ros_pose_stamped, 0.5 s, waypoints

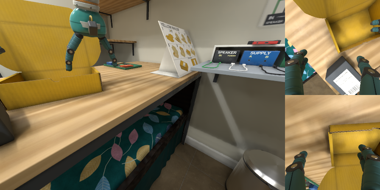R 572 114 931, 25 15 -96, -43 90 3, 126, tips 0 -75 146, 12 74 146, -12 74 147. L 437 321 984, 18 0 -98, 1 -100 0, 126, tips 0 73 146, 12 -73 147, -12 -73 147. Base. Head -7 25. Camera 192 -11 978, 90 -11 -42, -12 -99 0
right_pose: {position: {x: 0.5721, y: 0.1136, z: 0.9306}, orientation: {x: -0.218, y: 0.965, z: 0.047, w: 0.138}}
right_gripper: {position: 0.1261}
right_thumb: {thumb_x: 0.0000, thumb_y: -0.0753, thumb_z: 0.1457}
right_index: {index_x: 0.0115, index_y: 0.0744, index_z: 0.1465}
right_middle: {middle_x: -0.0115, middle_y: 0.0739, middle_z: 0.1468}
left_pose: {position: {x: 0.4368, y: 0.3208, z: 0.9842}, orientation: {x: 0.996, y: 0.004, z: 0.092, w: 0.001}}
left_gripper: {position: 0.1261}
left_thumb: {thumb_x: 0.0000, thumb_y: 0.0731, thumb_z: 0.1464}
left_index: {index_x: 0.0115, index_y: -0.0728, index_z: 0.1470}
left_middle: {middle_x: -0.0115, middle_y: -0.0729, middle_z: 0.1469}
base: {forward: 0.0000, left: 0.0000, turn_left: 0.000}
head: {pan: -0.122, tilt: 0.435}

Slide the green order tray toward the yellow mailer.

right_pose: {position: {x: 0.5859, y: 0.1019, z: 0.9341}, orientation: {x: -0.313, y: 0.939, z: 0.032, w: 0.140}}
right_gripper: {position: 0.1075}
right_thumb: {thumb_x: 0.0000, thumb_y: -0.0633, thumb_z: 0.1457}
right_index: {index_x: 0.0115, index_y: 0.0603, index_z: 0.1468}
right_middle: {middle_x: -0.0115, middle_y: 0.0619, middle_z: 0.1468}
left_gripper: {position: 0.1058}
left_thumb: {thumb_x: 0.0000, thumb_y: 0.0610, thumb_z: 0.1458}
left_index: {index_x: 0.0115, index_y: -0.0616, index_z: 0.1468}
left_middle: {middle_x: -0.0115, middle_y: -0.0616, middle_z: 0.1467}
base: {forward: 0.0000, left: 0.0000, turn_left: -0.001}
head: {pan: -0.124, tilt: 0.434}
